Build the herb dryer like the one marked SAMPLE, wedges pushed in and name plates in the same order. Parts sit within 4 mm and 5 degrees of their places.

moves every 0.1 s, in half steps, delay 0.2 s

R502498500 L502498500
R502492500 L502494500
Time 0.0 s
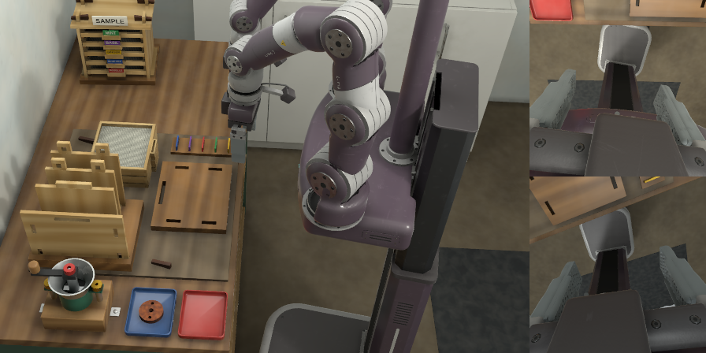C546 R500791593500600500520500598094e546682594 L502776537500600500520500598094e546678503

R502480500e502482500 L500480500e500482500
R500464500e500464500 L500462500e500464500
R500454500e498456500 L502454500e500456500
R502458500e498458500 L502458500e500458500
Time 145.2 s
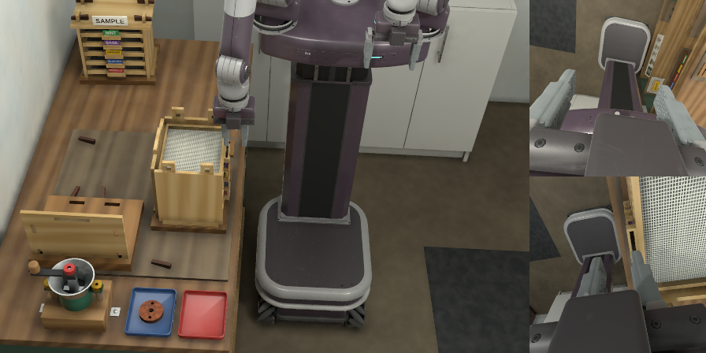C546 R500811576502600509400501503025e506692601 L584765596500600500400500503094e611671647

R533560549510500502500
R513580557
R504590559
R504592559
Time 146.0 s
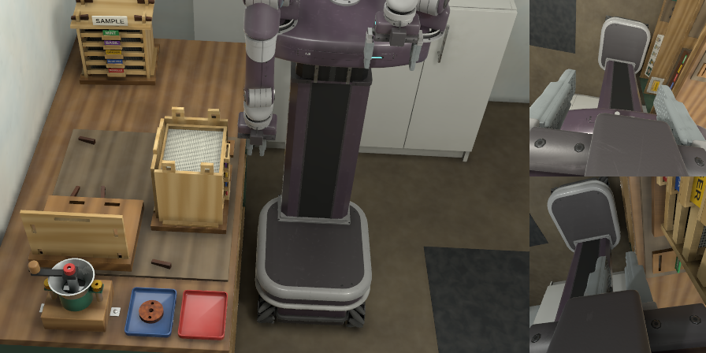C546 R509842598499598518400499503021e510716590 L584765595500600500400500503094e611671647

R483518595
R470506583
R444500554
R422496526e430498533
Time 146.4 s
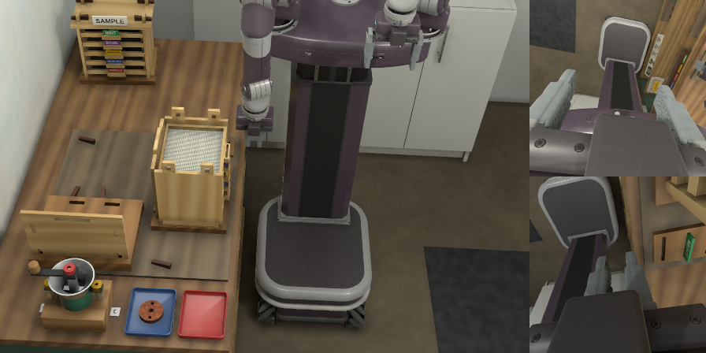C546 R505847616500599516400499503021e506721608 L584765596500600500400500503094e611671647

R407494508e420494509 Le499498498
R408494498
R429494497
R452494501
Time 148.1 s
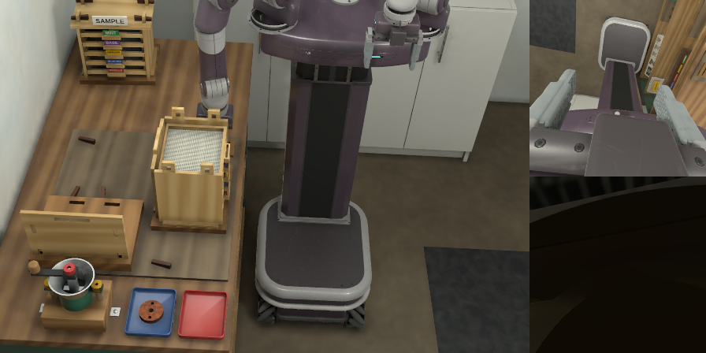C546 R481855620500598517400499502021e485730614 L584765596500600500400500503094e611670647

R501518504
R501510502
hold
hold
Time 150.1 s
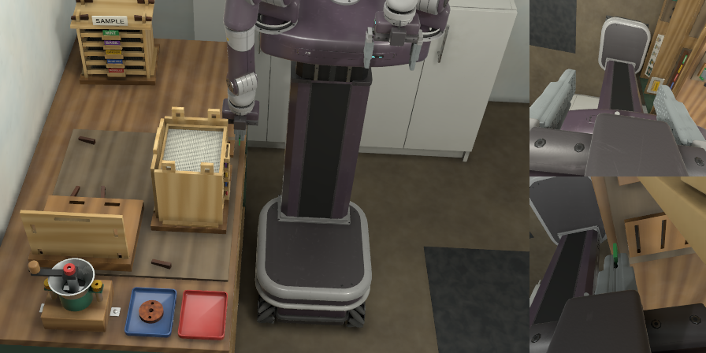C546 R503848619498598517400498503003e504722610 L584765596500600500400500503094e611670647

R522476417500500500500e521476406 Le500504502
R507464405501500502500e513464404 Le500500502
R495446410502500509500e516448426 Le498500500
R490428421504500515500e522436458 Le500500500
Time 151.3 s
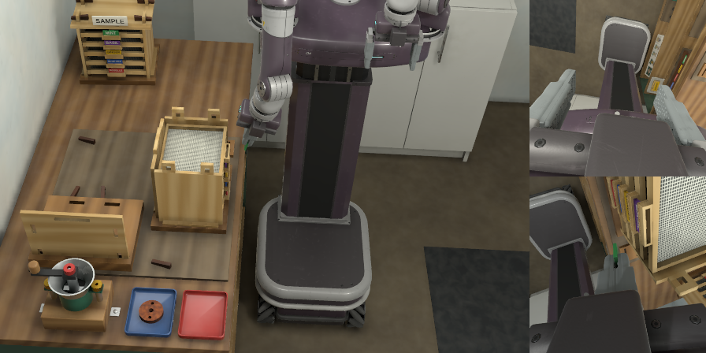C546 R501811577473593524404471503003e517695592 L584765596500600500400500503094e611671647

R455508489499500504500
R465510493
R482506500
R496502501
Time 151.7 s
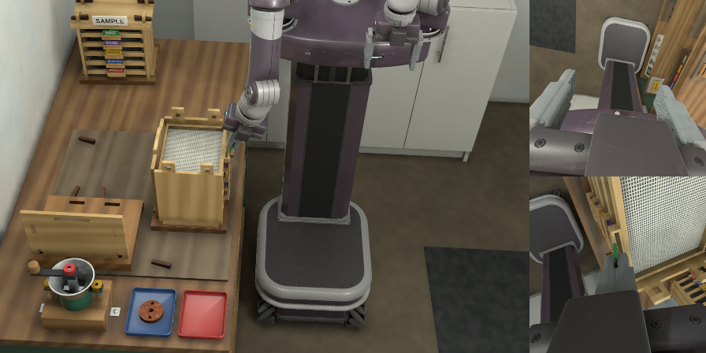C546 R492812574471592525405469503003e512697591 L584765596500600500400500503094e611671647

hold
hold
hold
hold
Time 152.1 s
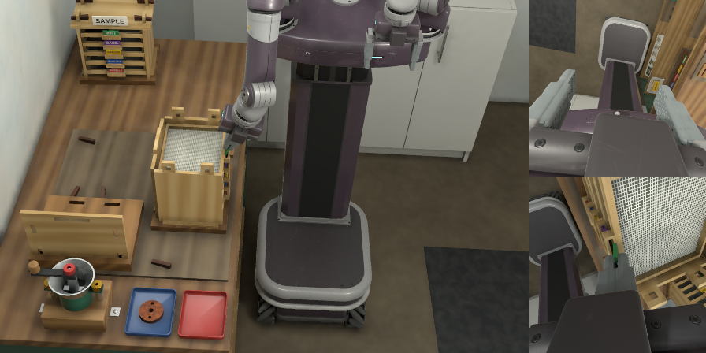C546 R492812573470592525405469503003e512698590 L584765596500600500400500503094e611671647

R501498504500500498500
R501502502
R501508502
R502508500
R504504499
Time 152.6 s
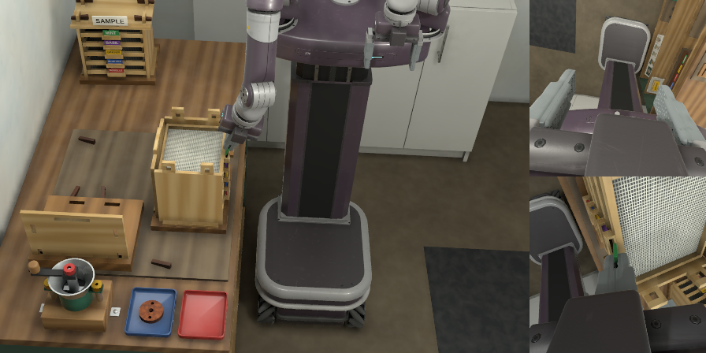C546 R492813574471592525405469503003e511698590 L584765596500600500400500503094e611671647

R504500499501500496500
R502500499498500491500
R500502500496498483500
R497504503495498476500
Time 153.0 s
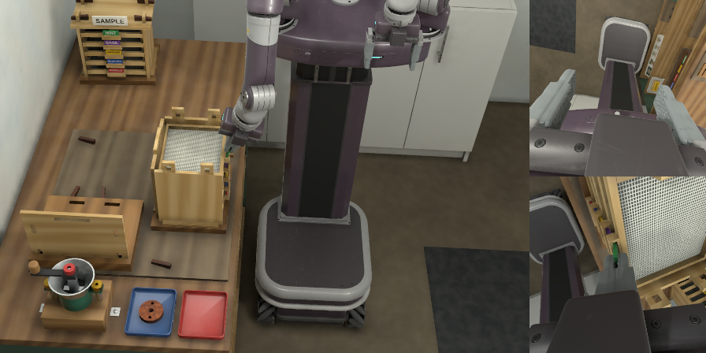C546 R492814573474593525404472503003e511699589 L584765596500600500400500503094e611671647

R495502505494500474500
R495502503492500473500
R497502503492500475500
R497504503493500480500
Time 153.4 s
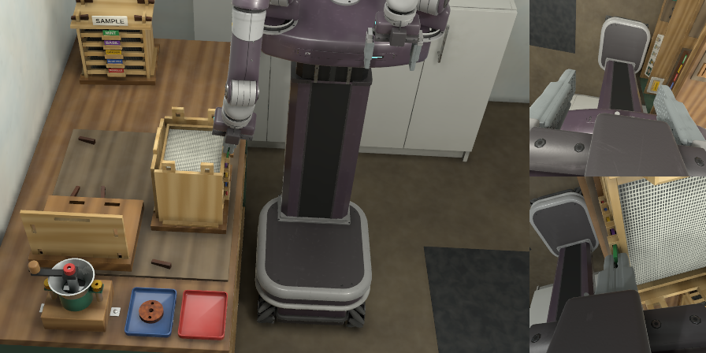C546 R491815573491597521401490503003e504697591 L584765596500600500400500503094e611671647

R499506504497500489500
R500506502
hold
R501500502500500500515
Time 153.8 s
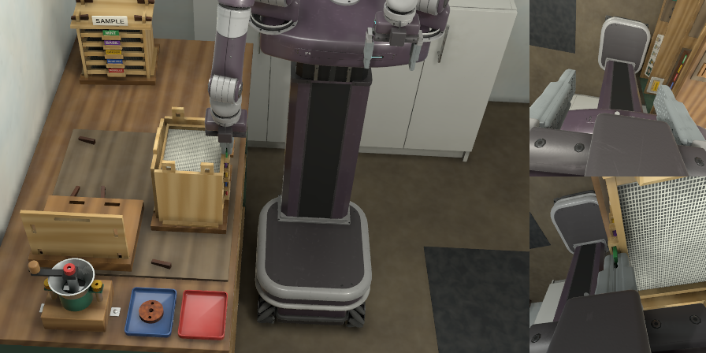C546 R491817574500598518400500503003e499698592 L584765596500600500400500503094e611671647

hold
hold
hold
hold
hold
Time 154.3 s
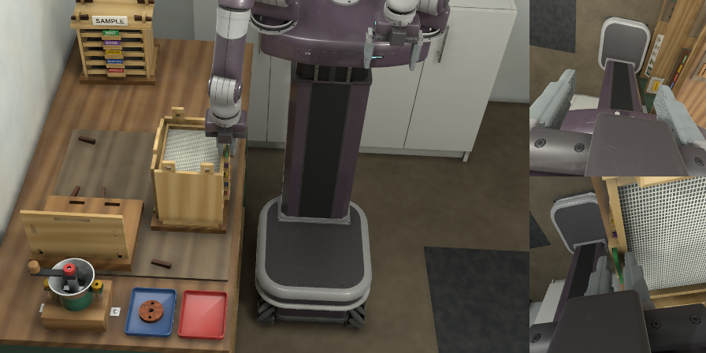C546 R491817574500598518400500503018e499698592 L584765596500600500400500503094e611671647

R501480502
R505462503500500500512
R521458505
R538464511498500500500
R543474510
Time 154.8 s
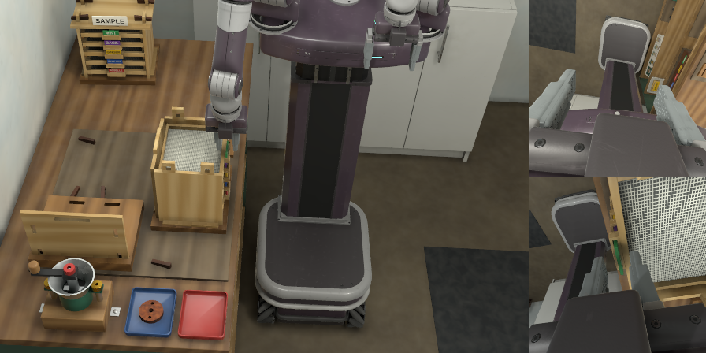C546 R492811574500598518400500503030e501694595 L584765596500600500400500503094e611671647

R539486509
R523494506
hold
R500498502500500500500
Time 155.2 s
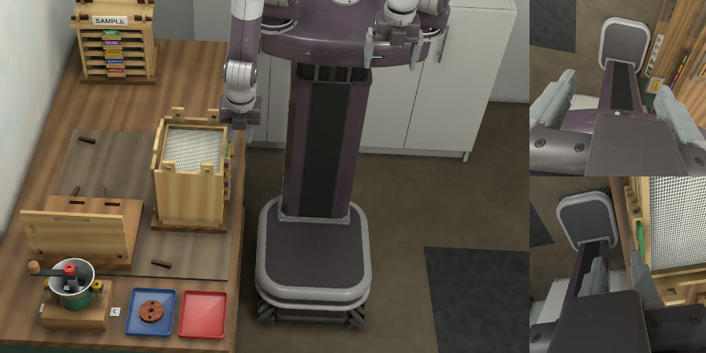C546 R500808576500599517400500503030e506690598 L584765596500600500400500503094e611671647

hold
hold
hold
B505500500
B514500500
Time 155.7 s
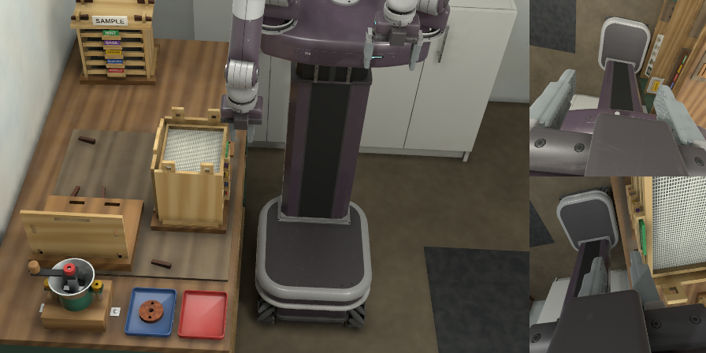C546 R500808576500599517400500503030e506690598 L584765596500600500400500503094e611671647

B525500500
B534500499
B543500499
B551500499
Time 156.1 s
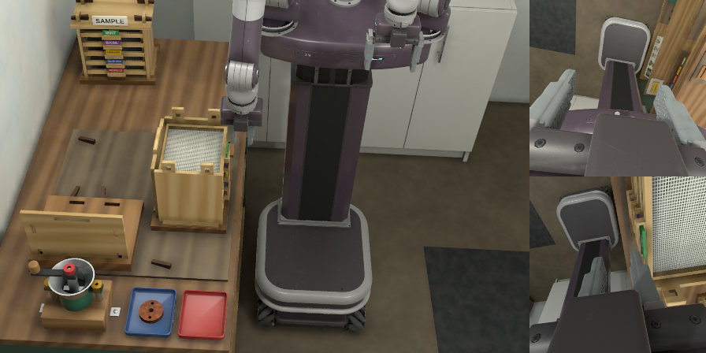C546 R500807570500599516400500503030e506690588 L584765590500600500400500503094e611671637

B557499500
B561499500
B563500499
B564500499
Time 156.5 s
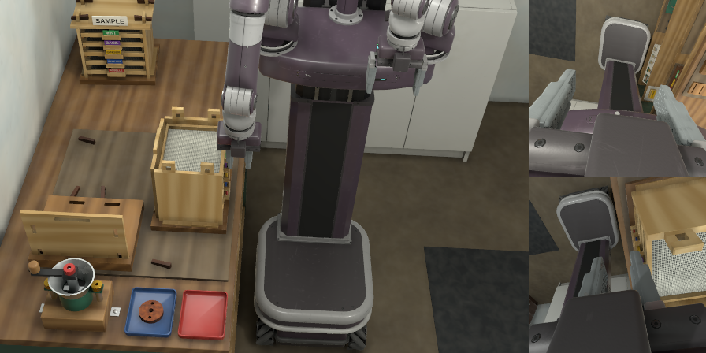C546 R499808547500599517400500503030e505690565 L583765567500600500400500503094e610671614

B564500499
B561499499
R501498502 B557499499
B551500500
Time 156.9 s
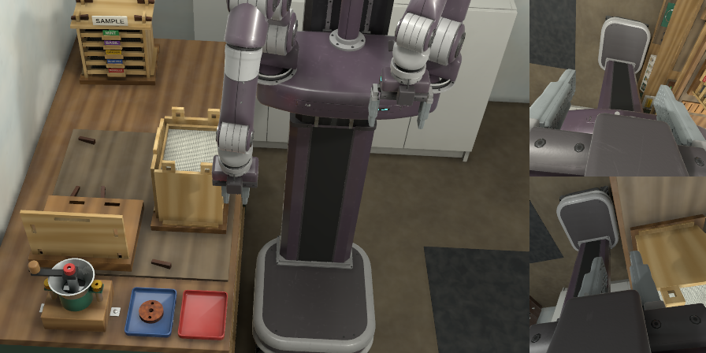C546 R498808519500599517400500503030e504690538 L582765539500600500400500504094e609671587

B544500500
B536500500
B526500500
B516500500
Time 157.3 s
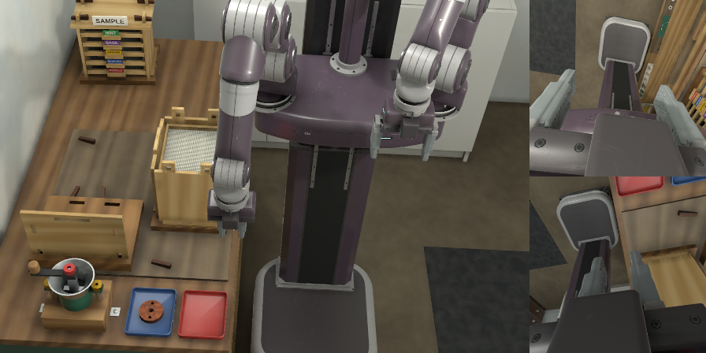C546 R497808498500598517400500503030e503690519 L581765518500600500400500504094e608671568

hold
hold
R501500504498500500500 B500500500
R499518494489502502500
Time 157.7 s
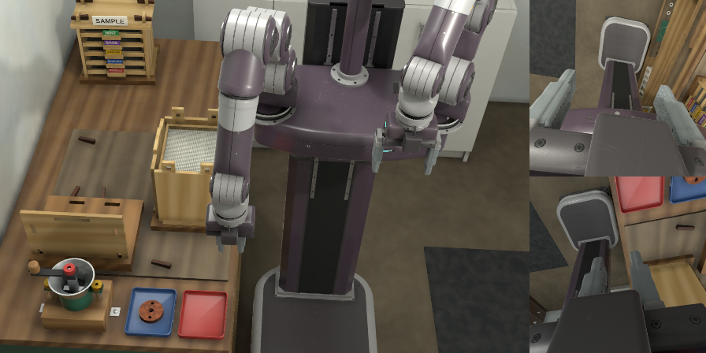C546 R497808492500599517400500503030e503690515 L581765512500600500400500504094e608671564

R496538481481506504500
R494550474476508505500
R493550478472508506500
R492548480470508505500
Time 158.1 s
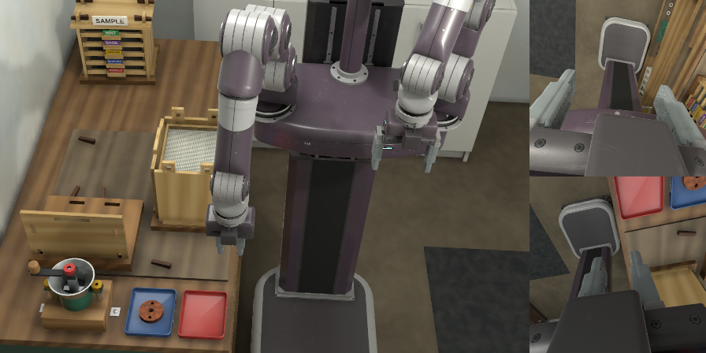C546 R496813491499600508400499506030e502693513 L581765512500600500400500504094e608671563

R494544482470506505500
R494538482472506504500
R495530485474506504500
R495526486476506505500
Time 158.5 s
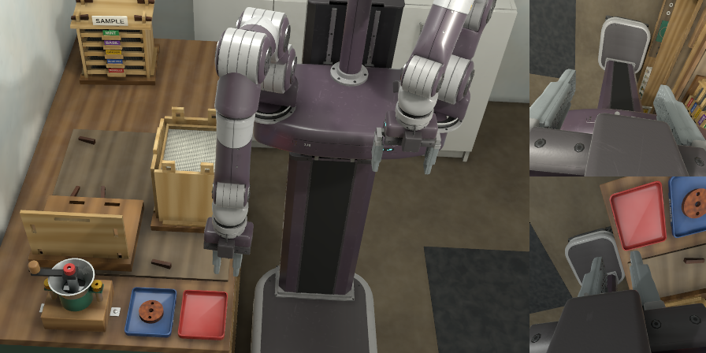C546 R494824486496599488401497511030e501702514 L581765512500600500400500504094e608671564

R495524488477506503500
R496524489477506501500
R499526487477506501500e510550545 Le500498500
R491530486472508506500e503542515
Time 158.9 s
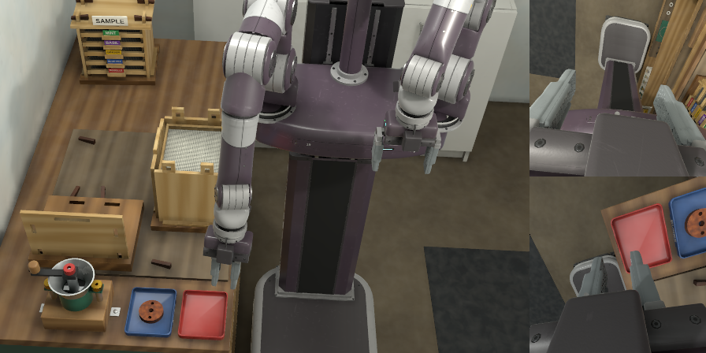C546 R493830482493596472401498516030e504713528 L581765513500600500400500504094e608671563

R479536483463510508500e493544488
R473534485461514509500e487546476 Le501504502
R472528489463516510500e488548473 Le500500500
R447518500469530517500e488546464
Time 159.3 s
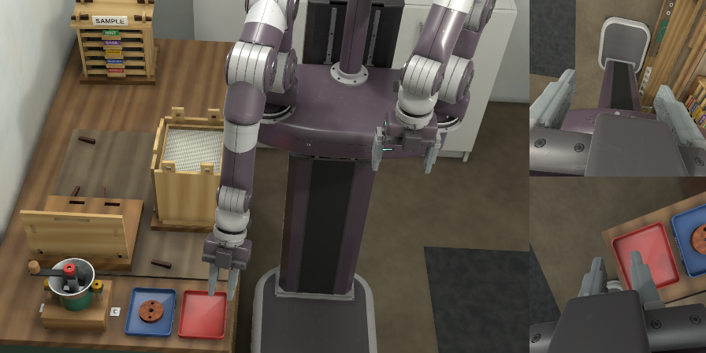C546 R490837478487587451403499523030e503723527 L581765513500600500400500504094e608671564

R414512515474548525500e489548458 Le500498500
R401506526477556527500e492548457 Le500498500
R410502534480554526500e495546460 Le500496500
R428498536484544523500e499540471 Le499496498
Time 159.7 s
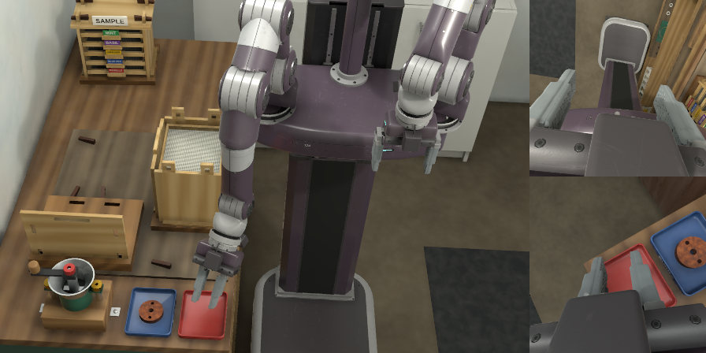C546 R477841478463571441412494548030e501732520 L581765512500600500400500504094e608671564

R447496535490534518500
R451496544488538518500
R441494560484548523500
R435490577481556528500
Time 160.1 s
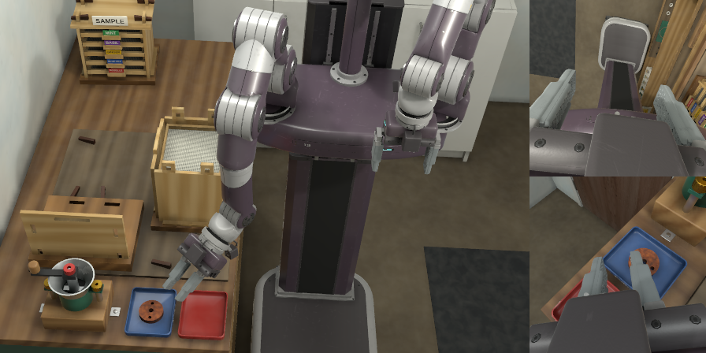C546 R462840485437558448432490572030e500739516 L581765512500600500400500504094e608670563

R437490592479562530500
R451490604479562528500
R464492609479560528500
R476492593484552525500
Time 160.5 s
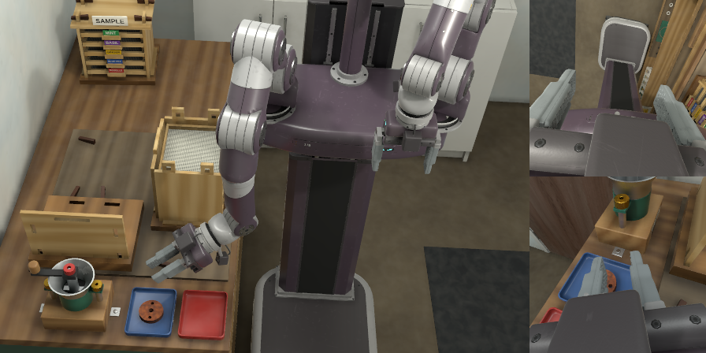C546 R449839501411538473468492594030e501750516 L581765512500600500400500504094e608670563

R487496571490538518500
R494498542493522511500
R500498518
R501498504
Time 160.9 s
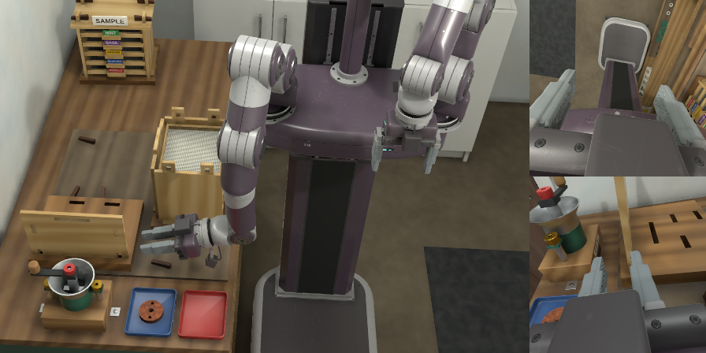C546 R444838518402522500500500600030e501757516 L581765512500600500400500504094e608670563

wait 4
R500498500
hold
hold
R498500501
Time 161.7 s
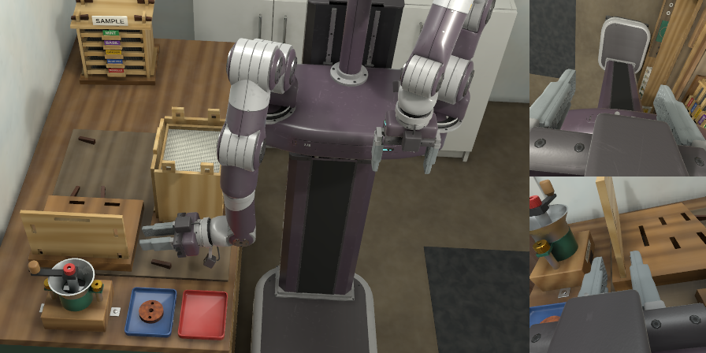C546 R444838519402521502502501600030e501757516 L581765512500600500400500504094e608670563

R483504502
R467506500
R456508502
R454510502
